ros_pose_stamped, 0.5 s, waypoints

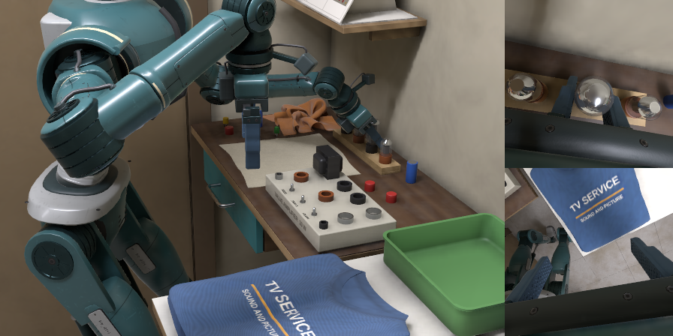R 330 -330 1119, 0 1 -100, 16 -99 -1, 110. L 560 382 850, 58 27 -77, 42 -91 -1, 33. Base. Camera 457 -1409 1567, -10 91 -41, 99 11 -1
right_pose: {position: {x: 0.3304, y: -0.3301, z: 1.1192}, orientation: {x: -0.997, y: -0.082, z: -0.001, w: 0.005}}
right_gripper: {position: 0.1100}
left_pose: {position: {x: 0.5602, y: 0.3818, z: 0.8502}, orientation: {x: -0.919, y: -0.198, z: -0.331, w: 0.078}}
left_gripper: {position: 0.0326}
base: {forward: 0.0000, left: 0.0000, turn_left: 0.000}

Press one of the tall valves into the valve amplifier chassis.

right_pose: {position: {x: 0.3303, y: -0.3301, z: 1.1189}, orientation: {x: -0.997, y: -0.082, z: -0.001, w: 0.005}}
left_pose: {position: {x: 0.5607, y: 0.3814, z: 0.8732}, orientation: {x: -0.920, y: -0.198, z: -0.330, w: 0.078}}
left_gripper: {position: 0.0000}
base: {forward: -0.0001, left: -0.0001, turn_left: 0.000}
